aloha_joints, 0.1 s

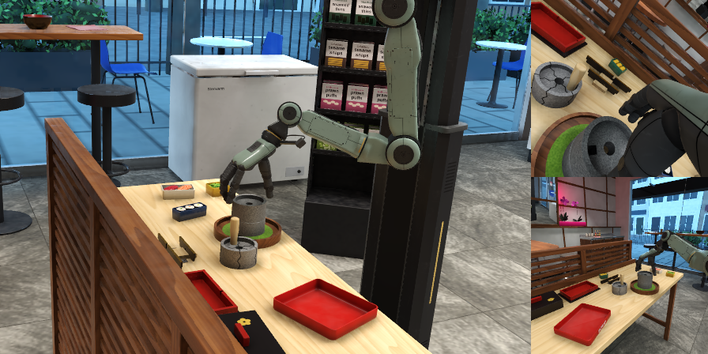R joints 50 -16 124 21 -77 -35, 373 -209 126, 0 0 -100, 97 -24 0, 113, tips 19 -11 148, 28 122 150, 5 121 150, -16 118 146. Torso joints 751. Camera 1600 1214 805, -64 -70 -31, -75 65 7
[0.865, -0.281, 2.170, 0.367, -1.352, -0.605, 0.98, 0.019, -0.011, 0.148, 0.028, 0.122, 0.150, 0.005, 0.121, 0.150, -0.016, 0.118, 0.146, 0.751]

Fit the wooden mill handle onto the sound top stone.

[0.864, -0.270, 2.206, 0.363, -1.400, -0.586, 1.00, 0.019, -0.013, 0.148, 0.027, 0.123, 0.150, 0.005, 0.122, 0.150, -0.016, 0.123, 0.146, 0.751]
